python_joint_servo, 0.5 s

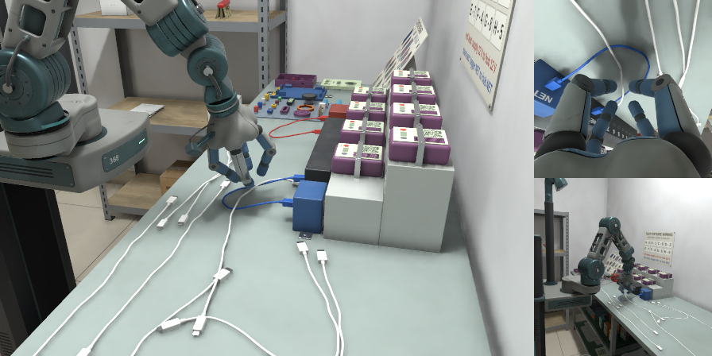R joints 66 -82 18 127 -16 20 -86, 456 34 866, 15 31 -94, -35 90 24, 34, tips 0 -27 158, 26 0 157, 0 27 157, -27 0 158. Torso joints 576. Base. Camera 743 -795 1276, -26 86 -44, 96 28 -1
arm.servo_j([1.155, -1.436, 0.318, 2.223, -0.277, 0.343, -1.498])
arm.gripper.move(0.034)
arm.move_thumb(0.000, -0.027, 0.158)
arm.move_index(0.026, 0.000, 0.157)
arm.move_middle(0.000, 0.027, 0.157)
arm.move_ring(-0.027, 0.000, 0.158)
torso.move(0.576)
base.move(0.000, 0.000, 0.000)

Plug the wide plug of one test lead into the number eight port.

arm.servo_j([1.153, -1.420, 0.337, 2.209, -0.291, 0.354, -1.543])
arm.move_index(0.027, 0.000, 0.157)
arm.move_ring(-0.027, 0.000, 0.157)
